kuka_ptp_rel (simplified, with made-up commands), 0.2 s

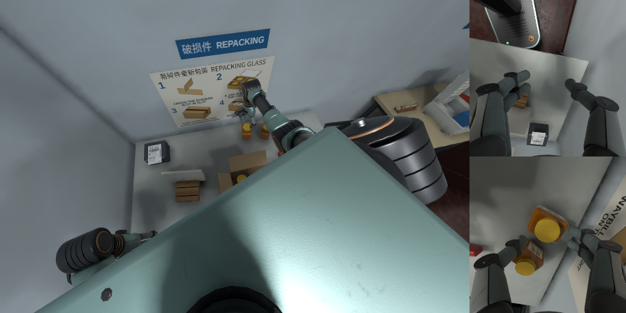R joints 28 19 56 17 -86 -11, 547 -408 130, 0 1 -100, 100 0 0, 65, tips 0 -42 146, 12 40 147, -12 40 147. L joints -28 10 140 9 -111 -94, 251 256 227, -1 1 -100, 22 98 1, 55, tips 0 36 145, 12 -35 146, -12 -35 147. Torso joints 880. Base. Camera 104 -35 860, 37 -24 -90, -54 -84 0

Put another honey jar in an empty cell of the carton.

R: PTP_REL {A1 1.05, A2 -0.62, A3 -5.19, A4 -0.54, A5 4.05, A6 -1.11}
R: GRIP(63.9)
R: SET_thumb({thumb_x 0.0, thumb_y 1.3, thumb_z 0.0})
R: SET_index({index_x 0.0, index_y -1.4, index_z 0.0})
R: SET_middle({middle_x 0.0, middle_y -1.3, middle_z 0.0})
L: PTP_REL {A1 0.01, A2 -0.21, A3 0.02, A4 -0.22, A5 -0.06, A6 -0.17}
L: GRIP(55.2)
